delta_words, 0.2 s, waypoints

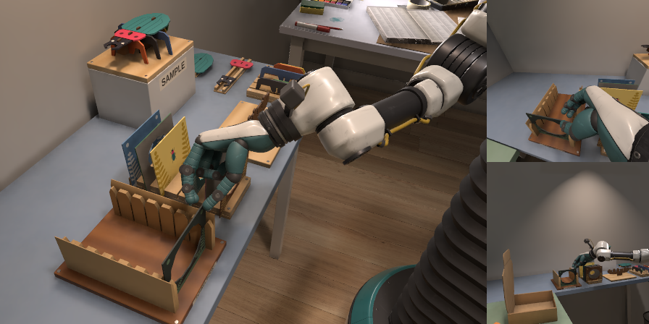R -45 423 406, -34 72 -60, -90 -7 42, 10, tips 15 34 124, 23 59 125, 7 60 125, -10 40 64, -22 40 56. Base. Camera 540, 3 65 76, 100 -4 0

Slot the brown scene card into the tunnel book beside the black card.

R right 4 up 18 away 10 tipaway 0 open 1t500500500i500500500m500499500r500500500l500500502 B500500500
